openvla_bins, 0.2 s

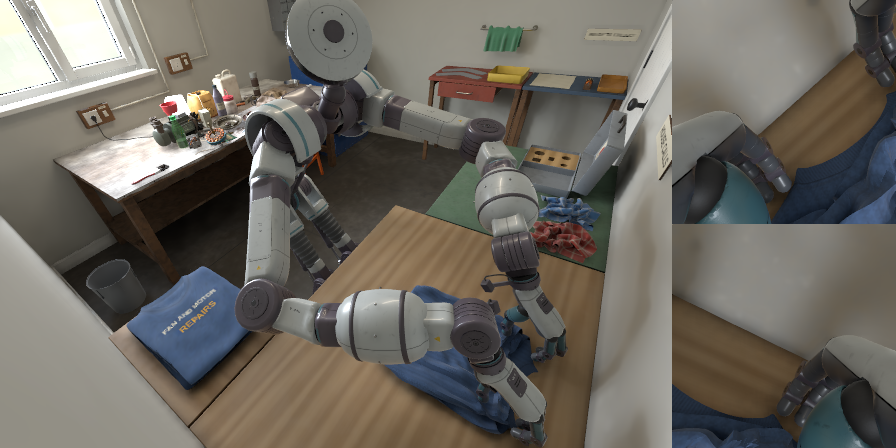R 354 398 671, 4 74 67, 69 47 -56, 57, tips 21 19 153, 30 97 155, 6 97 154. L 469 295 789, 2 74 68, -65 -51 57, 58, tips 21 -19 153, 30 -97 155, 5 -97 155. Base. Camera 797, -8 -77 -63

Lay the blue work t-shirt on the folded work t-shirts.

129 134 132 129 129 129 124 128 128 128 128 128 128 128 128 128 129 134 133 128 128 128 125 128 128 128 128 128 128 128 128 128 128 128 128
